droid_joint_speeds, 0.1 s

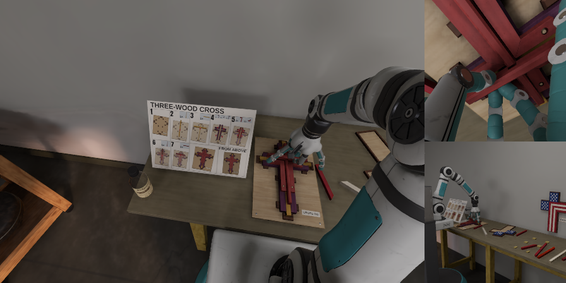R joints 7 12 125 1 43 -7, 479 -46 54, 1 1 -100, 100 -1 1, 7, tips 0 -12 146, 98 -32 141, 7 9 146, -6 9 146, -89 -29 145. Torso joints 527. Base. Camera 15 198 705, 60 9 -80, 15 -99 0

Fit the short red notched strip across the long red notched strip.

[0.00, 0.03, 0.00, 0.00, -0.03, 0.00, 1.00, 0.000, 0.000, 0.000, 0.000, 0.000, 0.000, 0.000, 0.000, 0.000, 0.000, 0.000, 0.000, 0.000, 0.000, 0.000, -0.001, 0.000, 0.000, 0.00]
